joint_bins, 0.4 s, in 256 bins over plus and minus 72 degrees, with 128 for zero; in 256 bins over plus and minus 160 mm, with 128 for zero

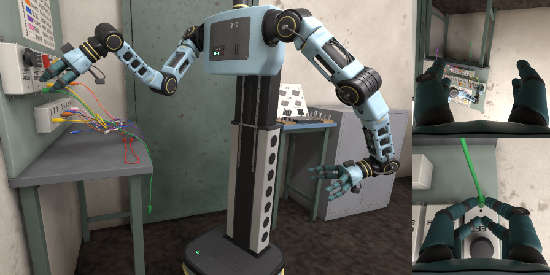R joints 39 -2 -18 85 -23 -83 -51, 675 -195 1080, 70 -32 -63, 42 91 1, 9, tips 18 -12 130, 19 12 130, -19 6 128, -19 -6 127. L joints -14 50 -117 43 66 97 -97, 3 366 754, 64 -67 -39, 68 72 -13, 112, tips 19 66 131, 19 -66 131, -19 -66 131, -19 66 131. Torso joints 790. Base. Camera 844 626 1101, -69 -69 -24, -71 70 2

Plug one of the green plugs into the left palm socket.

128 128 128 128 128 128 128 0 128 128 128 128 128 128 128 128 128 128 128 128 128 128 128 128 128 128 128 255 128 128 128 128 128 128 128 128 128 128 128 128 128 128 128 128
